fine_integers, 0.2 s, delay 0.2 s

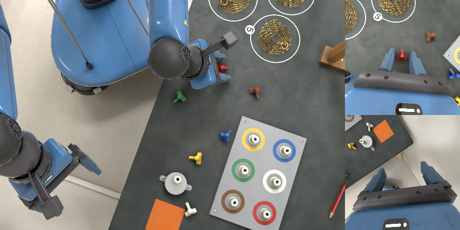R 583 -215 943, 44 8 -89, 36 -93 9, 94. L 473 172 818, 11 55 -83, 98 -20 0, 41. Camera 606 -24 1608, -10 6 -99, 43 90 1
58272,-21533,94337,29917,5975,7233,9400,47274,17167,81786,-20832,-17041,-6436,4102

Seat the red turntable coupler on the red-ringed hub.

58268,-21532,94340,29915,5975,7237,9400,47258,17162,81803,-20836,-17045,-6438,2400
